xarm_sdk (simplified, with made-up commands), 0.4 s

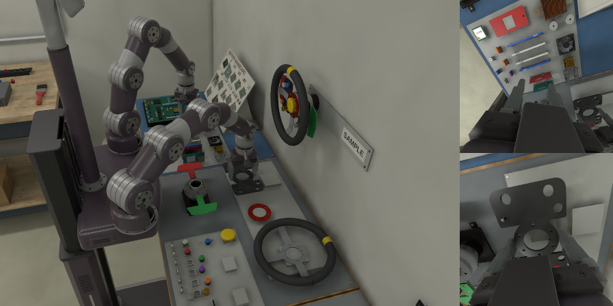R 492 96 934, 0 2 -100, 100 0 0, 90. L 334 393 1062, 1 0 -100, 87 -50 1, 46. Base. Camera 93 -1014 1951, 23 76 -61, 96 -28 2
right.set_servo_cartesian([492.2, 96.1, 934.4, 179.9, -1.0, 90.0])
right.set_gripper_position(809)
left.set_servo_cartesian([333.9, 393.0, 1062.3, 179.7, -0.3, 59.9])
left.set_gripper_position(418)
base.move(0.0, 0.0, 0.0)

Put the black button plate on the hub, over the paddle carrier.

right.set_servo_cartesian([393.3, 81.2, 985.8, 180.1, -0.5, 90.0])
right.set_gripper_position(717)
left.set_servo_cartesian([333.5, 393.0, 1062.5, 179.7, -0.3, 60.0])
base.move(0.1, 0.0, 0.0)
